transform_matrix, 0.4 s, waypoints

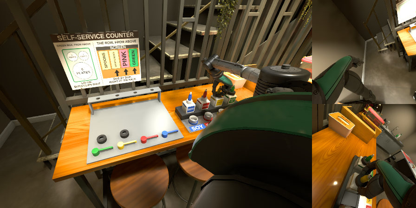R 279 -793 113, -1 -1 -100, -58 -82 2, 37, tips 14 19 124, 24 71 126, 7 71 126, -9 40 60, -21 40 54. L 327 375 537, 0 0 -100, -100 0 0, 96, tips 15 12 123, 21 -106 124, 4 -106 125, -13 -107 122, -28 -104 102. Base. Head -45 36. Camera 69 -62 525, 57 -57 -59, -71 -71 1
right matrix: 0.815 -0.579 -0.008 0.279 -0.579 -0.815 -0.015 -0.793 0.002 0.017 -1.000 0.113; gripper: 0.037; thumb: 0.014 0.019 0.124; index: 0.024 0.071 0.126; middle: 0.007 0.071 0.126; ring: -0.009 0.040 0.060; little: -0.021 0.040 0.054
left matrix: -0.001 -1.000 -0.003 0.327 -1.000 0.001 0.001 0.375 -0.001 0.003 -1.000 0.537; gripper: 0.096; thumb: 0.015 0.012 0.123; index: 0.021 -0.106 0.124; middle: 0.004 -0.106 0.125; ring: -0.013 -0.107 0.122; little: -0.028 -0.104 0.102
base: 0.000 0.000 0.000
head: -0.785 0.627

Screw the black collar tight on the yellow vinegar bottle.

right matrix: 1.000 0.019 -0.004 0.277 0.019 -1.000 -0.007 -0.792 -0.005 0.007 -1.000 0.113; gripper: 0.047; thumb: 0.015 0.014 0.124; index: 0.024 0.078 0.125; middle: 0.007 0.078 0.126; ring: -0.009 0.040 0.062; little: -0.021 0.040 0.056
left matrix: 0.000 -1.000 0.000 0.326 -1.000 0.000 0.000 0.375 0.000 0.000 -1.000 0.537
